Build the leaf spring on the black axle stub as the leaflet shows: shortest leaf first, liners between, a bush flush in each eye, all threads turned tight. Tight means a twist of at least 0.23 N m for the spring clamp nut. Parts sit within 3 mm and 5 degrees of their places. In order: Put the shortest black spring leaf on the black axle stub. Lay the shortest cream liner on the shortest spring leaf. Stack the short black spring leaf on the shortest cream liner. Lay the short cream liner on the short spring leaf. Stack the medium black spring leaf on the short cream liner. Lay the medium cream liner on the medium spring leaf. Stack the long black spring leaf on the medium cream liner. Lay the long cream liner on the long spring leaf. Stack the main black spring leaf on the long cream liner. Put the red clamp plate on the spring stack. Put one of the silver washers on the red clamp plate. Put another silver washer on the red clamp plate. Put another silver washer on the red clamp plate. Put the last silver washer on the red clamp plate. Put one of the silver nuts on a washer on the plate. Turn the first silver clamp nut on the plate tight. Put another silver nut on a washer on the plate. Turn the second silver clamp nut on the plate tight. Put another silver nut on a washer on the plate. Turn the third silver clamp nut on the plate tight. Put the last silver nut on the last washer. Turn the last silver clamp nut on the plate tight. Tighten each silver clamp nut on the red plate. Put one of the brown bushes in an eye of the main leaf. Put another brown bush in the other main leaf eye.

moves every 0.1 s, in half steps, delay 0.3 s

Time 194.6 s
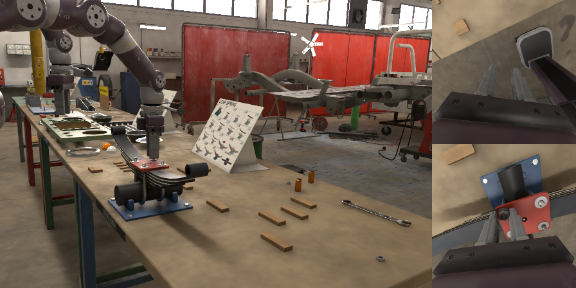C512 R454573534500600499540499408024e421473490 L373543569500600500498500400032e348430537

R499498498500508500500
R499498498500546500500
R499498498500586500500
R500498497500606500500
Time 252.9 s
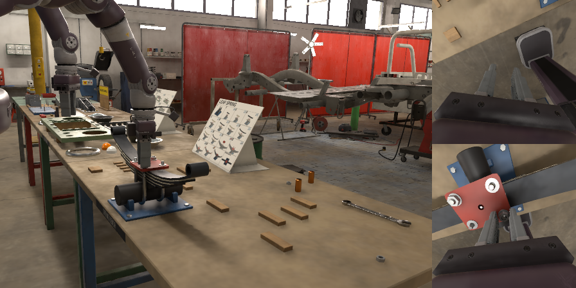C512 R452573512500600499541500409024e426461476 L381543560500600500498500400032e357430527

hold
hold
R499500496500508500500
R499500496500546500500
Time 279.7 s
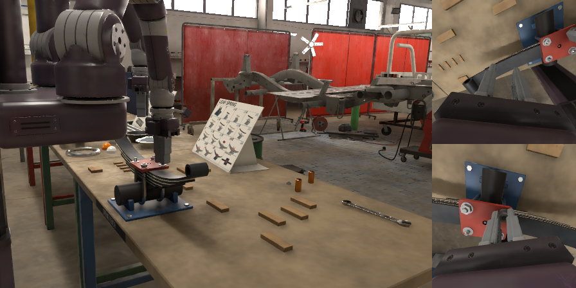C512 R464573519501600499580499440016e457453488 L441543566500600500498500400032e417430534

R500500497500612500500
R500500497500612500500
R500500497500614500500
R500500497500614500500
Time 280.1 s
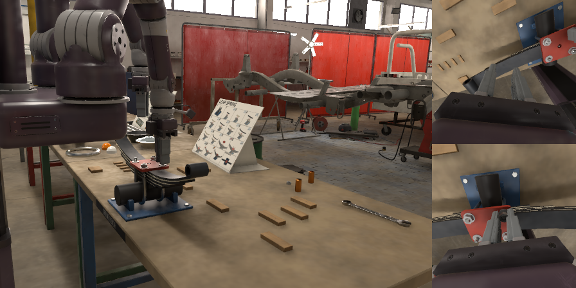C512 R464573519500600499541499409016e457453487 L441543566500600500498500400032e417430534

R500500497500614500500
R500500497500614500500
R500500497500612500500
R500500497500612500500
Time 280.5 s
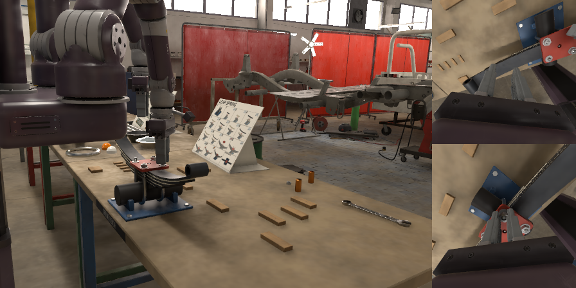C512 R464573519500600500470500405016e457453487 L441543566500600500498500400032e417430534

R500500497500614500500
R500500497500614500500
R500500497500612500500
R500500497500612500500
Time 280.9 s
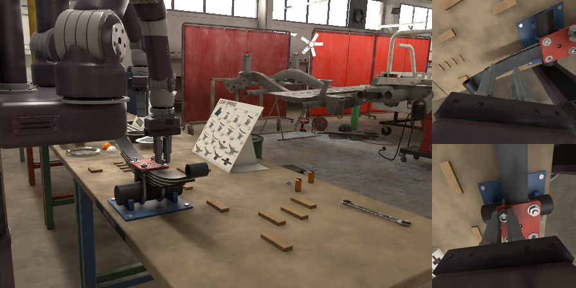C512 R464573519500600500406500466016e457453487 L441543566500600500498500400032e417430534

R500500497500614500500
R500500497500614500500
R500500497500614500500
R500500497500614500500
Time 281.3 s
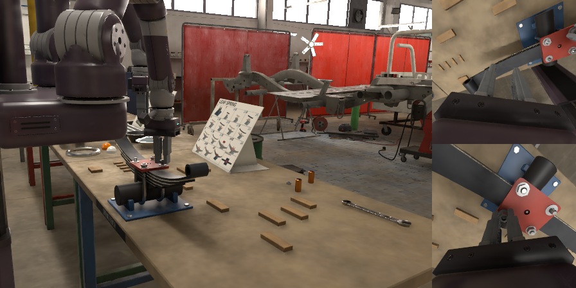C512 R464573519500600500406501535016e457453488 L441543566500600500498500400032e417430534

R500500497500614500500
R500500497500614500500
R500500497500614500500
R500500497500614500500
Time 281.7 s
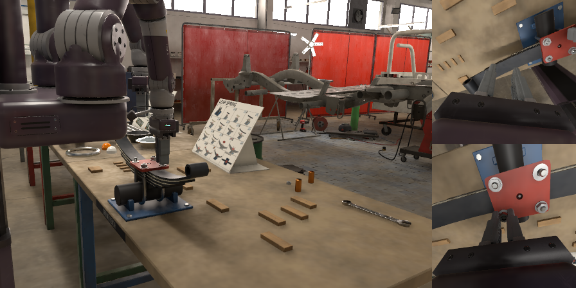C512 R464573519500600499462501592016e457454488 L441543566500600500498500400032e417430534

R500500497500614500500
R500500497500614500500
R500500497500612500500
R500500497500604500500
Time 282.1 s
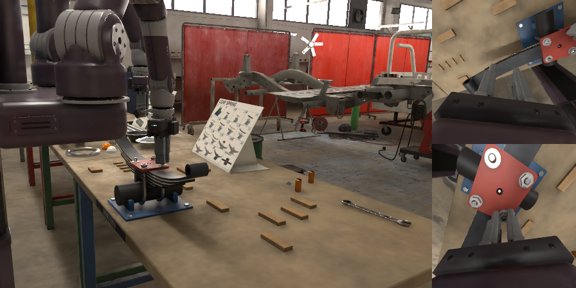C512 R464573519500600499551501586016e457454488 L441543566500600500498500400032e417430534

R500500497500568500500
R500500497500526500500
hold
hold
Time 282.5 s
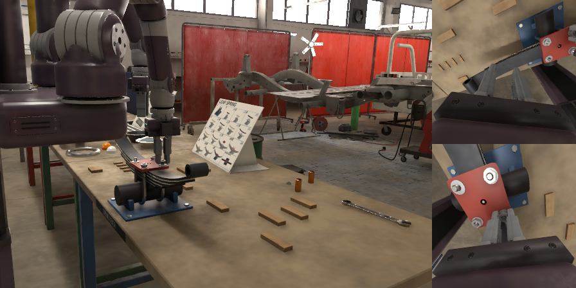C512 R464573519500600499593500537016e458454488 L441543566500600500498500400032e417430534

R500500497500500500510
R500500497500500500508
hold
R500498497
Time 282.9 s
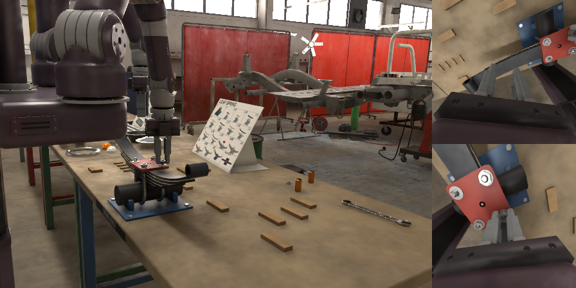C512 R464573519500600499595500532017e458454488 L441543566500600500498500400032e417430534

R500498497500492500500
R500498497500456500500
R499496498502414499500
R499496498502392499500
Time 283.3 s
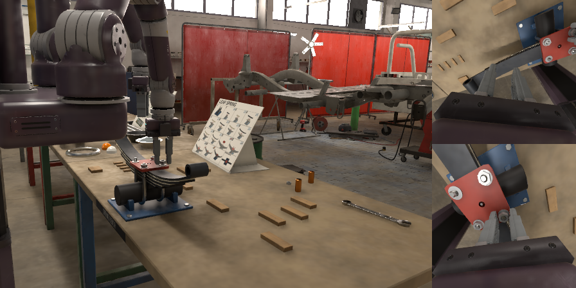C512 R464573519500600499594500534024e458454488 L441543567500600500498500400032e417430534

R499498496500390500500
R499500496500388500500
R500498497500386500500
R500498497500386500500
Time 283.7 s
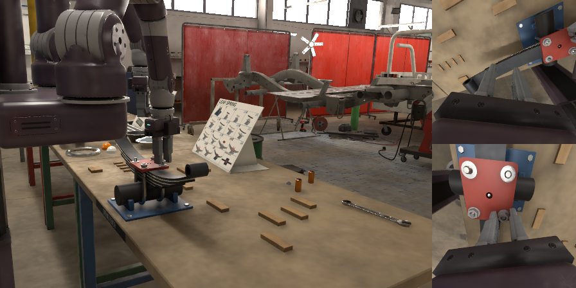C512 R464573519501600499552500586024e457454488 L441543567500600500498500400032e417430534

R500498497500388500500
R499498496500390500500
R500498497500388500500
R500498497500388500500
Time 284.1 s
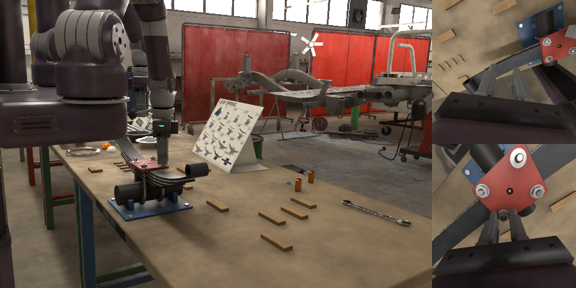C512 R464573519500600500483500599024e457453488 L441543567500600500498500400032e417430534

R500498497500388500500
R497498497500390500500
R497498497500390500500
R500498497500388500500
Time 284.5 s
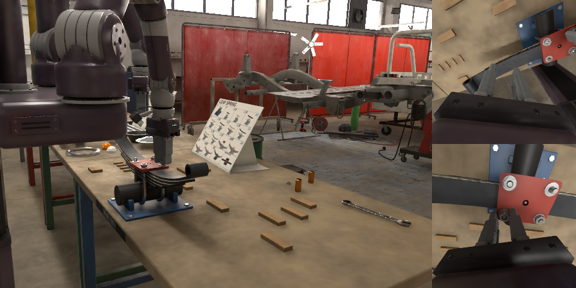C512 R464573519500600500417500556024e458453488 L441543567500600500498500400032e417430534

R500498497500386500500
R500498497500388500500
R500498497502388499500
R500498497502388499500
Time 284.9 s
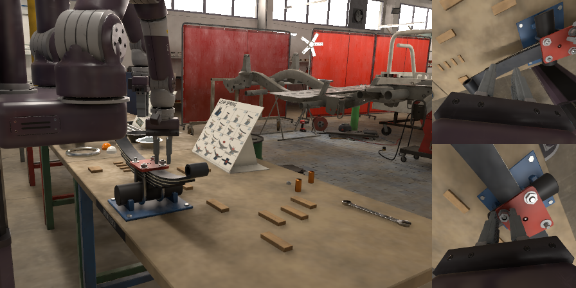C512 R464573519500600499405499469024e458453488 L441543567500600500498500400032e417430534

R499498496500388500500
R499498496500390500500
R500498497500388500500
R499498498502388499500
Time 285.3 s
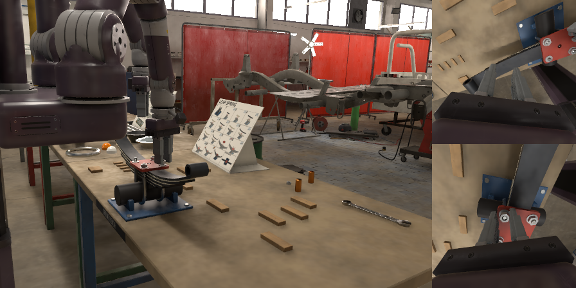C512 R464573519500600500448500415024e458453487 L441543567500600500498500400032e417430534

R499498498502388499500
R499498496500390500500
R499498496500398500500
R500498497500432500500
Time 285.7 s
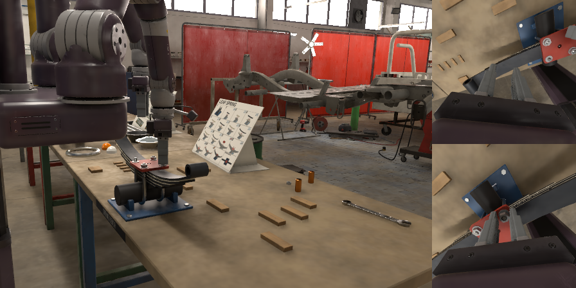C512 R464573520500600499535499406024e457453487 L441543567500600500498500400032e417430534

hold
hold
R500498497500500500476
hold
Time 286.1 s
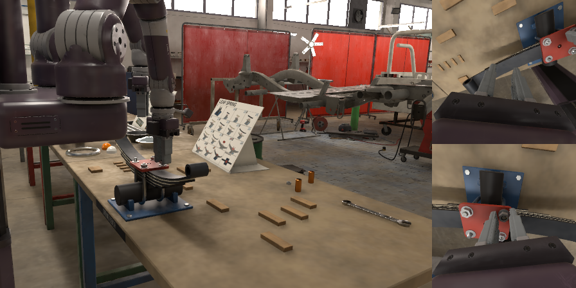C512 R464573519500600499575499434024e457453488 L441543567500600500498500400032e417430534

hold
hold
R499498496502508499500
R499498496502546499500
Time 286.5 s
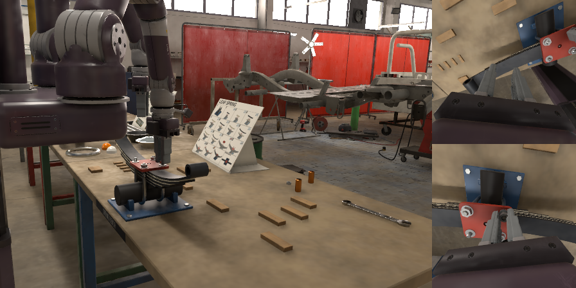C512 R464573520500600499576499435016e458453488 L441543567500600500498500400032e417430534

R499498496500586500500
R499498496500608500500
R499498496500610500500
R500498497500612500500
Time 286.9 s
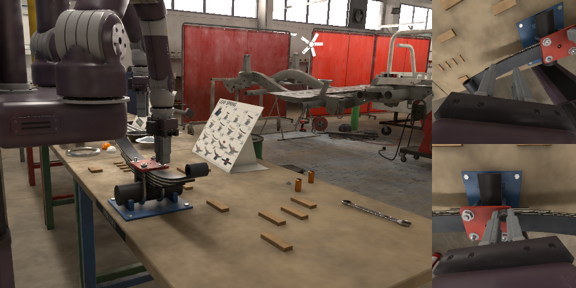C512 R464573520501600499560499420016e457453487 L441543566500600500498500400032e417430534

R500498497500610500500
R500498497500612500500
R500498497500612500500
R500498497500612500500
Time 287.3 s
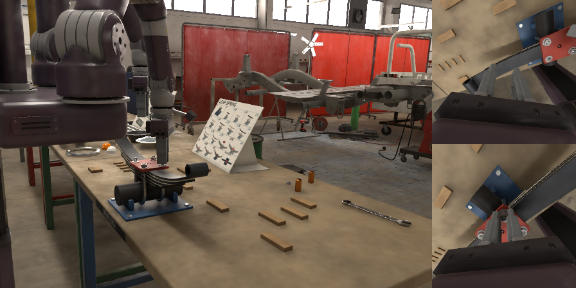C512 R464573519500600499474499403016e457453487 L441543566500600500498500400032e417430534

R499498498500610500500
R499498498500610500500
R502498499502610499500
R502498499502612499500
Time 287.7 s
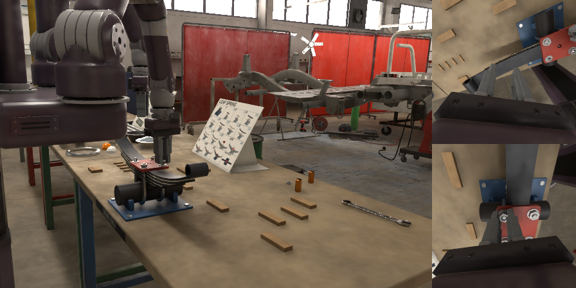C512 R464573519500600499412500452016e458453487 L441543566500600500498500400032e417430534

R502498499500612500500
R502498499500612500500
R502498499502612499500
R502498499502612499500
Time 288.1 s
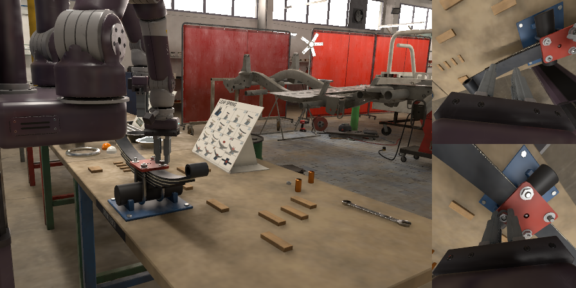C512 R464573519500600499404500529016e458454488 L441543566500600500498500400032e417430534

R502498499502612499500
R502498499502612499500
R503498497500612500500
R503498497500612500500
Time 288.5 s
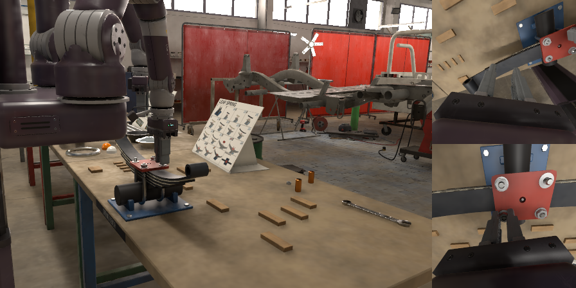C512 R464573519500600499446501584016e457454488 L441543566500600500498500400032e417430534

R503498497502612499500
R503498497502612499500
R503498497500612500500
R502498496499612498500
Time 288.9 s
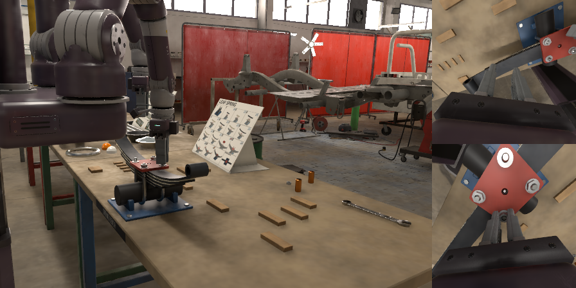C512 R464573519500600499523501597016e458454488 L441543567500600500498500400032e417430534

R502498496499606498500
R502498496500566500500
R502498496502528499500
hold
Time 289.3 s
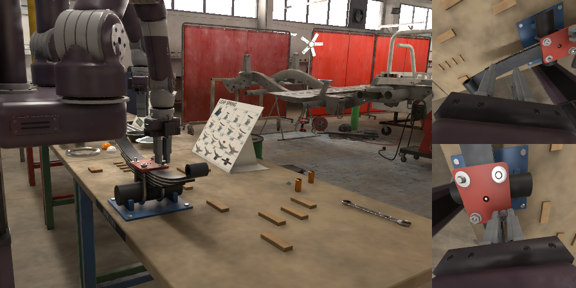C512 R464573520500600499586501551016e458454488 L441543566500600500498500400032e417430534

hold
R502498496499498498510
R502498496499498498508
hold
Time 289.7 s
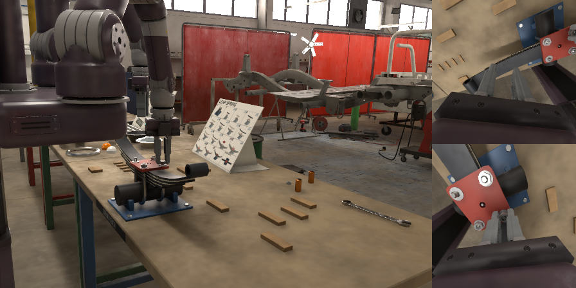C512 R464573520500600500595500531016e458454487 L441543566500600500498500400032e417430534

hold
R497498497500492500500
R497498497500454500500
R500498497500414500500
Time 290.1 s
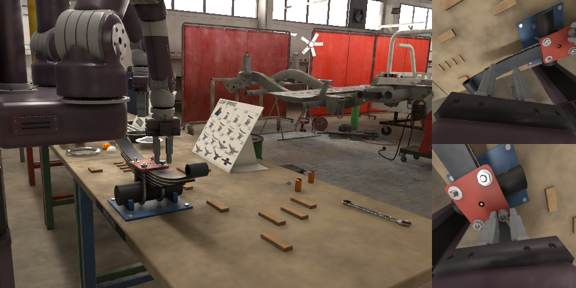C512 R464573519500600499595500532024e458454488 L441543566500600500498500400032e417430534

R500498497500394500500
R500498497500388500500
R500498497500386500500
R500498497500388500500
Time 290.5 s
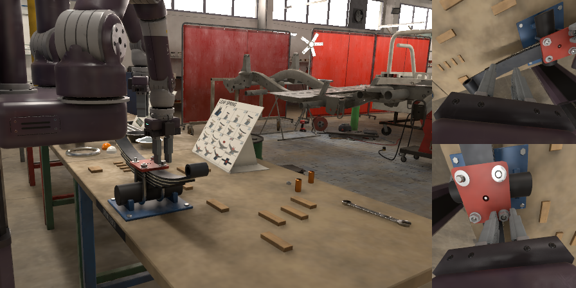C512 R464573519500600499575500567024e457454488 L441543567500600500498500400032e417430534

R499500496500390500500
R499500496500390500500
R500498497500388500500
R500498497500388500500
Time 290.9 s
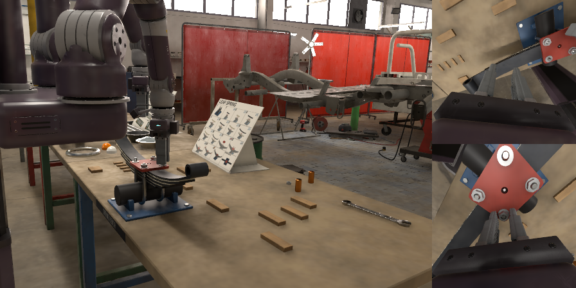C512 R464573519501600499493501600024e457453488 L441543567500600500498500400032e417430534

R500498497498388501500
R499498498498388501500
R499498498500388500500
R497498497500388500500
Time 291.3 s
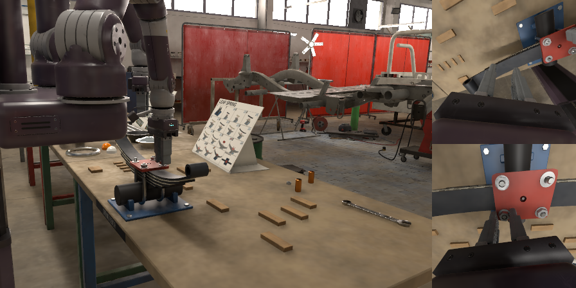C512 R464573519500600499423501564024e458454488 L441543566500600500498500400032e417430534

R499498496500388500500
R500498497500388500500
R500498497500388500500
R500498497500388500500
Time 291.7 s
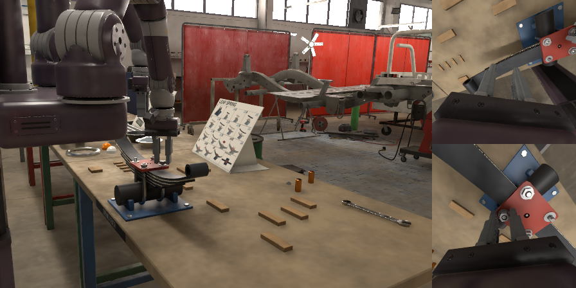C512 R464573519500600499401500489024e457454488 L441543567500600500498500400032e417430534

R500498497500388500500
R500498497501388502500
R499498498501388502500
R499498498502388499500
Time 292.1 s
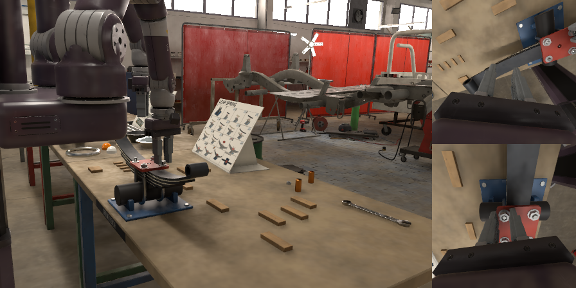C512 R464573519500600499439499421024e458454488 L441543567500600500498500400032e417430534

R499498496502390499500
R499498496500390500500
R500498497500390500500
R500500497500394500500
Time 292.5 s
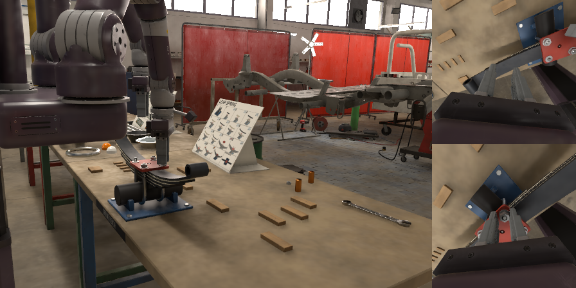C512 R464573520500600499505499400024e458453488 L441543567500600500498500400032e417430534

R500500497500432500500
R500498497500474500500
hold
R499498496503500500476
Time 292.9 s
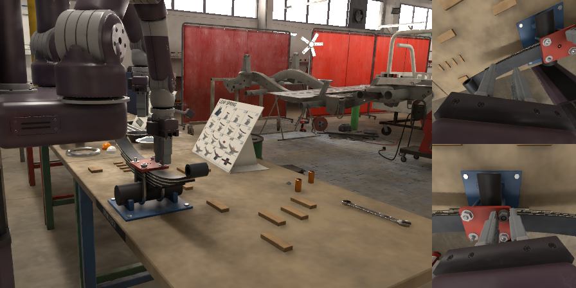C512 R464573519500600499574499433024e458454488 L441543567500600500498500400032e417430534

hold
R499498496500500500500
hold
R499498496500508500500
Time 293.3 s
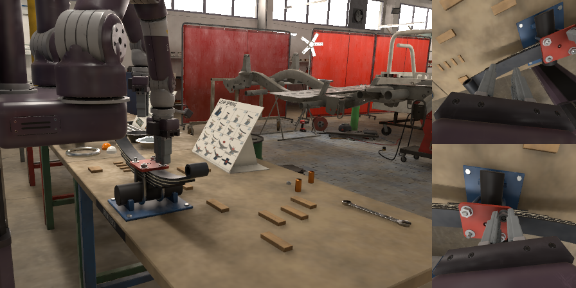C512 R464573520500600500576500434016e458453488 L441543567500600500498500400032e417430534

R499498496500546500500
R499498496500586500500
R499498496500608500500
R499498496500612500500
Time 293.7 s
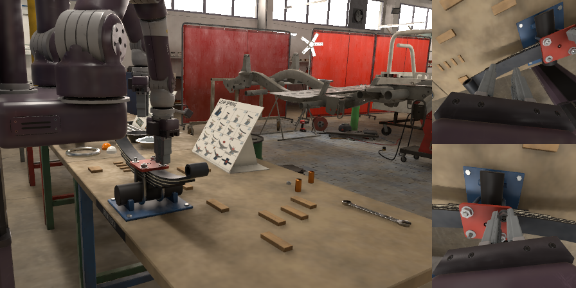C512 R464573520500600500567500425016e458453488 L441543566500600500498500400032e417430534

R499498496500610500500
R500498497500612500500
R500498497501612502500
R500498497501612502500
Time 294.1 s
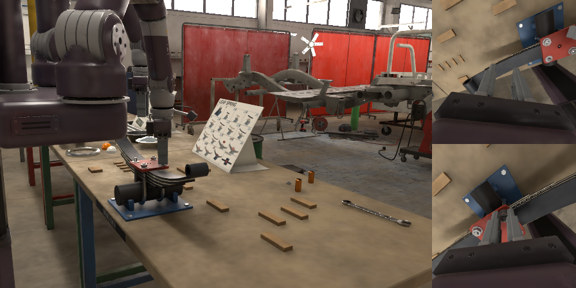C512 R464573519501600500505500400016e457453488 L441543567500600500498500400032e417430534

R499498498500612500500
R499498498500612500500
R499498498500612500500
R500498500500612500500
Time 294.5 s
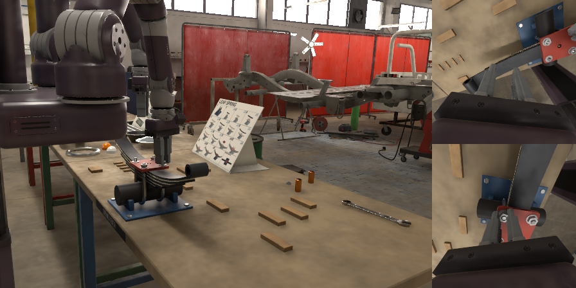C512 R464573519501600500424500435016e457453488 L441543566500600500498500400032e417430534

R502498499501612502500
R502498499501612502500
R502498499500612500500
R502498499500612500500
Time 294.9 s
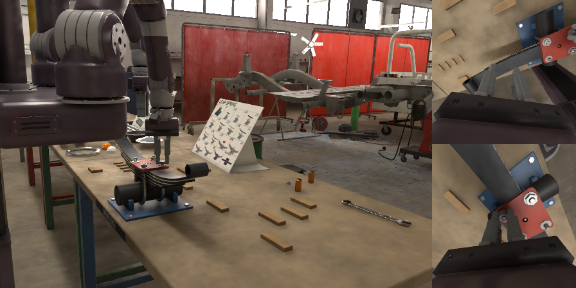C512 R464573519500600499400500510016e457454488 L441543566500600500498500400032e417430534

R502498499502612499500
R502498499502612499500
R503498497502614499500
R503498497500612500500
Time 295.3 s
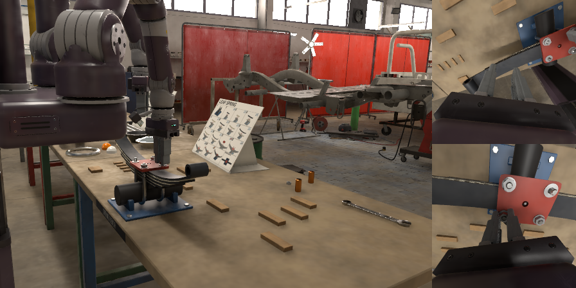C512 R464573519500600499430501571016e458454488 L441543566500600500498500400032e417430534

R503498497500612500500
R503498497500612500500
R503498497502612499500
R503498497502612499500
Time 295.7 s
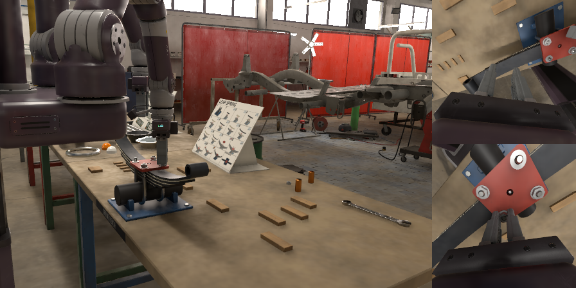C512 R464573519500600499513501599016e458454488 L441543567500600500498500400032e417430534

R502498496499612498500
R502498496499606498500
R502498496500568500500
hold
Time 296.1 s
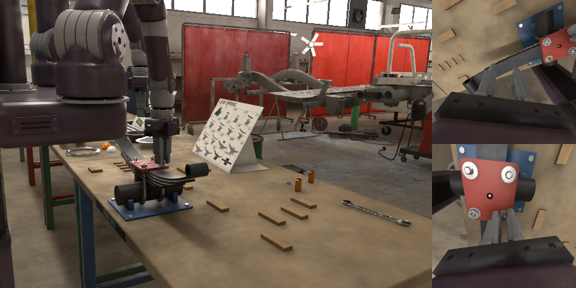C512 R464573520500600499581500559016e458454488 L441543566500600500498500400032e417430534

hold
hold
R502498496499500498510
R502498496499500498508
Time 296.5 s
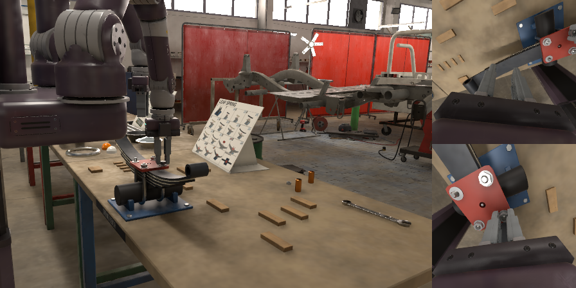C512 R464573520500600500595500532016e458454488 L441543567500600500498500400032e417430534

hold
hold
R497498497500476500500
R499498496501432502500
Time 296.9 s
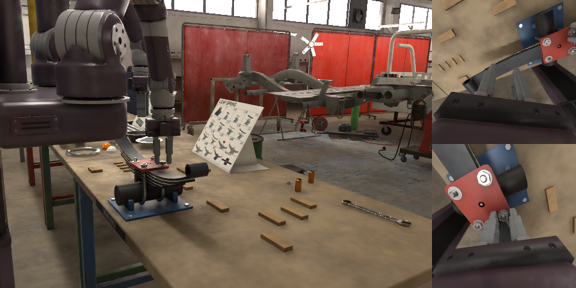C512 R464573519500600499595500532024e458454488 L441543566500600500498500400032e417430534

R500498497501400502500
R500498497500390500500
R500498497500388500500
R500500497500388500500
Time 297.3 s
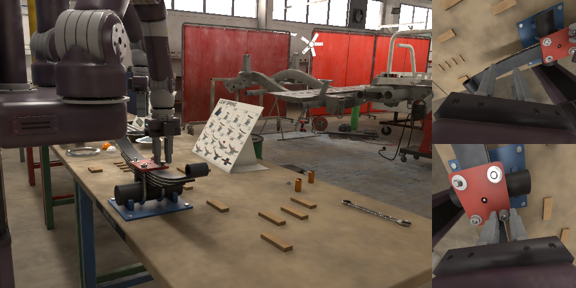C512 R464573519500600499574501567024e458454488 L441543567500600500498500400032e417430534

R500500497500388500500
R497498497500388500500
R497498497500390500500
R500498497500388500500
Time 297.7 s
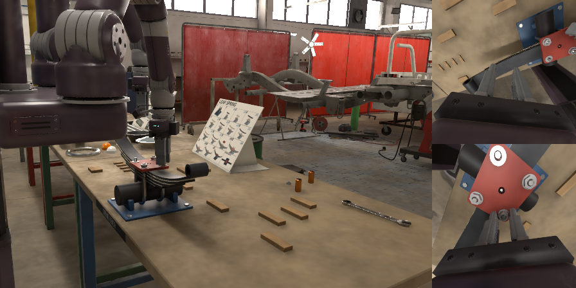C512 R464574519500600499513501599024e458454488 L441543567500600500498500400032e417430534

R500498497500388500500
R500498497500388500500
R500498497500388500500
R500498497500390500500
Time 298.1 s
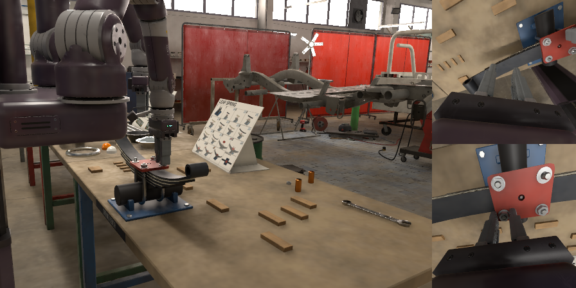C512 R464573519501600499438501578024e457454488 L441543566500600500498500400032e417430534

R499498496500388500500
R499498496500388500500
R499498498500388500500
R499498498500388500500
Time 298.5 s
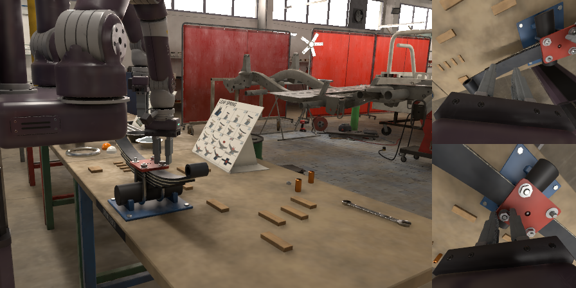C512 R464573519500600499400500509024e458454488 L441543567500600500498500400032e417430534

R500498497500388500500
R499500496500388500500
R500500497500388500500
R500498497500388500500
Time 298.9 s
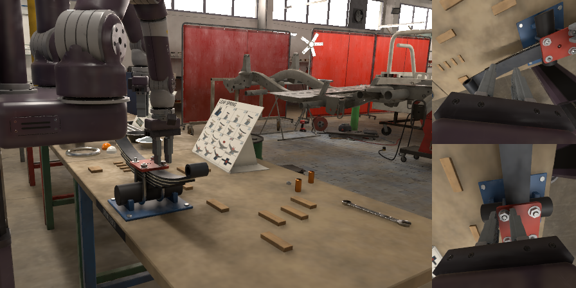C512 R464573519500600499431500427024e458454488 L441543567500600500498500400032e417430534

R500498497500388500500
R499498496500388500500
R499498496500390500500
R499498496501390502500
